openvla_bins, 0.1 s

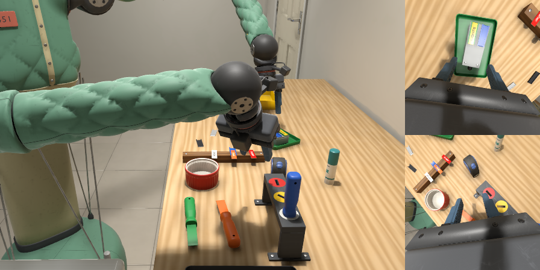R 114 36 732, 29 55 79, 86 22 -46, 45. L 220 -78 1145, 10 98 19, -93 16 -34, 68. Camera 497, 0 -91 -42

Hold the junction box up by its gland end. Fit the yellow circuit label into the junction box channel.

128 128 128 128 128 128 105 127 113 123 128 128 128 158
